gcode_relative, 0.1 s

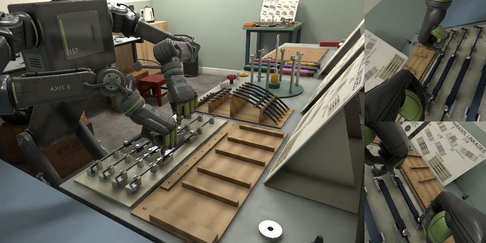R 527 -140 44, 0 0 -100, 87 50 0, 0, tips 21 44 80, 18 44 123, 6 43 74, -10 40 67, -23 39 60. L 475 11 55, -2 1 -100, -87 50 2, 0, tips 21 -44 80, 17 -48 124, 6 -43 74, -10 -40 66, -22 -39 60. Base. Camera 934 -618 420, -52 74 -43, 83 56 -6

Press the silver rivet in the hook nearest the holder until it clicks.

T1 G91 G1 X-6.7 Y-0.4 Z7.1
T1 M100 (index) 0.1 1.6 0.3
T2 G91 G1 X0.9 Y-0.3 Z-5.5
